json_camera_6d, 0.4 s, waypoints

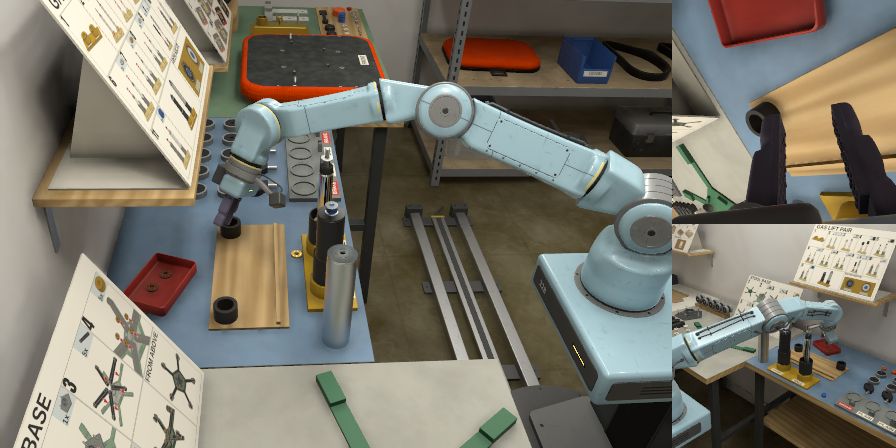R -216 -9 1202, -43 89 16, 19 -9 98, 29. Camera 848, 6 -80 -59
{"arm": {"position": [-0.216, -0.009, 1.202], "rotation": [-0.883, -0.450, 0.134, 0.193, -0.086, 0.978], "gripper": 0.029}}

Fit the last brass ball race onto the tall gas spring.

{"arm": {"position": [-0.169, -0.007, 1.249], "rotation": [-0.790, -0.132, 0.599, 0.577, 0.171, 0.798], "gripper": 0.029}}
